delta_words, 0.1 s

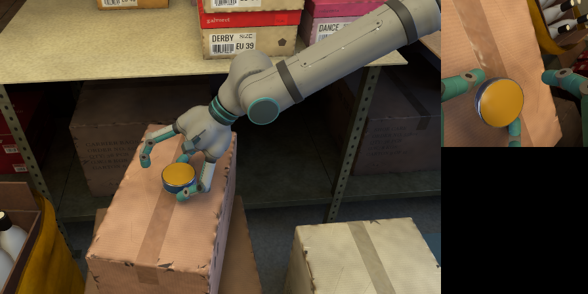R -110 588 602, -60 80 -5, -47 -30 83, 99, tips 0 -61 179, 49 29 178, -52 31 179. Camera 1431, 0 65 76, 100 0 0

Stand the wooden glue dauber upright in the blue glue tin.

R right 1 up 10 away 1 open 1t500501500i502501501m500500500
